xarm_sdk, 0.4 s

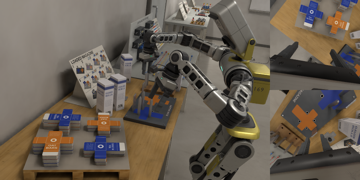R 518 -141 203, 0 -1 -100, 59 81 0, 36. L 417 382 265, 35 13 -93, 34 -94 0, 110. Base. Camera 358 1423 771, 13 -91 -40, -98 -18 9
right.set_servo_cartesian([517.5, -140.9, 203.0, -179.8, 0.2, 143.7])
right.set_gripper_position(280)
left.set_servo_cartesian([416.6, 382.4, 265.5, 180.0, -22.0, 19.8])
left.set_gripper_position(850)
base.move(0.0, 0.0, 0.0)

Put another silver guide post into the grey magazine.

right.set_servo_cartesian([527.5, -245.3, 203.6, -179.8, 0.2, 143.7])
left.set_servo_cartesian([416.6, 382.3, 265.6, 180.0, -22.0, 19.8])
base.move(-0.1, 0.0, 0.0)
